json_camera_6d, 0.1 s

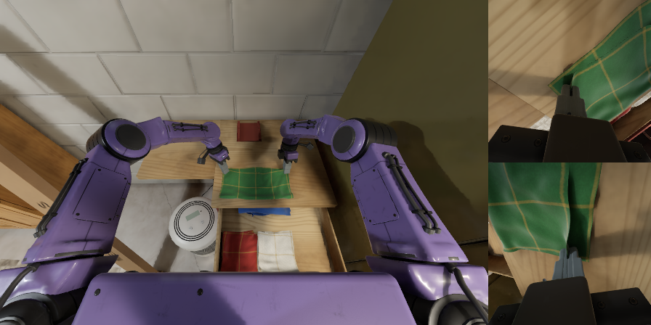R 203 38 783, 4 82 57, -13 -56 82, 2. L -91 38 783, 25 75 62, 66 34 -67, 2. Base. Head 0 54. Camera 1530, 0 -58 -81
{"right": {"position": [0.203, 0.038, 0.783], "rotation": [-0.991, 0.108, -0.081, -0.128, -0.557, 0.821], "gripper": 0.002}, "left": {"position": [-0.091, 0.038, 0.783], "rotation": [0.709, -0.574, 0.410, 0.662, 0.339, -0.669], "gripper": 0.002}, "base": [0.000, 0.000, 0.000], "head": [-0.001, 0.949]}

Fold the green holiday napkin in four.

{"right": {"position": [0.205, 0.036, 0.785], "rotation": [-0.991, 0.108, -0.082, -0.128, -0.556, 0.821], "gripper": 0.000}, "left": {"position": [-0.091, 0.033, 0.785], "rotation": [0.708, -0.574, 0.411, 0.662, 0.338, -0.669], "gripper": 0.000}, "base": [0.000, 0.000, 0.000], "head": [-0.001, 0.946]}
